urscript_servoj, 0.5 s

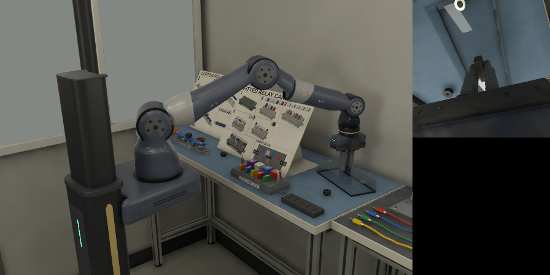R joints 33 73 34 0 73 -98, 608 -352 57, -1 0 -100, 91 -42 -1, 14. Torso joints 538. Base. Camera -637 -1034 636, 63 71 -32, 74 -67 -3
servoj([0.5707, 1.2743, 0.5934, -0.0035, 1.2806, -1.7030])
rq_move(223)
set_torso([0.538])
set_base([0.000, 0.000, 0.0000])

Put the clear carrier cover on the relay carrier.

servoj([0.5757, 1.1801, 0.6332, -0.0035, 1.3371, -1.7167])
rq_move(255)
